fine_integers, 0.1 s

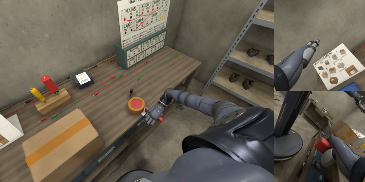R 355 -296 -28, -5 32 -95, -30 90 32, 52, tips 15 13 124, 21 80 125, 4 80 125, -12 81 122, -27 83 110. L 458 552 424, 52 8 -85, -84 -12 -53, 29, tips 56 -104 74, 27 -143 97, 5 -153 103, -18 -144 97, -40 -123 85. Base. Head -31 50. Camera 116 -39 708, 55 -32 -77, -51 -86 0
35485,-29635,-2775,4778,-30620,-5118,5172,1518,1328,12443,2121,7975,12497,404,8025,12493,-1249,8058,12167,-2739,8271,10964,45829,55206,42374,-20194,17547,-4991,2940,5574,-10389,7444,2667,-14336,9701,472,-15323,10255,-1785,-14446,9738,-3993,-12316,8503,0,0,0,-5339,8806

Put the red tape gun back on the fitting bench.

35520,-29875,-2082,4780,-30622,-5146,5134,1531,1331,12421,2123,7987,12499,406,8038,12492,-1245,8079,12169,-2725,8269,10965,45832,55198,42380,-20194,17547,-4992,2898,5641,-10355,7410,2665,-14274,9687,471,-15334,10241,-1786,-14392,9784,-3995,-12238,8494,-24,0,1,-5319,8804
